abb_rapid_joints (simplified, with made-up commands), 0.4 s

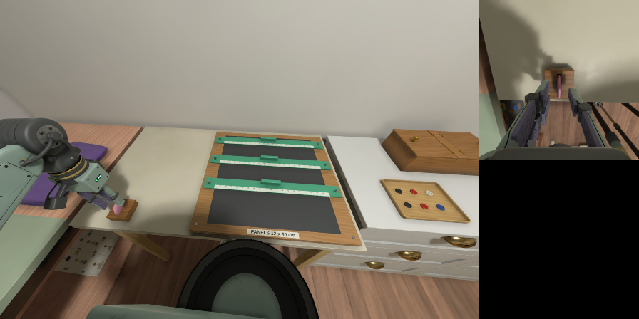R joints -120 98 77 111 -102 -99 6, 427 406 78, 0 0 -100, 2 -100 0, 32. Torso joints 585. Base. Head 5 48. Camera 234 7 513, 67 6 -74, 9 -100 0
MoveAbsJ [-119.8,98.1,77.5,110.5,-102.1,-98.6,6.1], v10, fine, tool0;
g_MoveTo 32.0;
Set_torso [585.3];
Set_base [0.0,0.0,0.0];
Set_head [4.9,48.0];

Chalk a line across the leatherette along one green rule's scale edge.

MoveAbsJ [-119.9,95.2,79.7,111.9,-98.7,-97.5,5.8], v80, fine, tool0;
g_MoveTo 24.5;
Set_base [-0.1,-0.1,0.0];
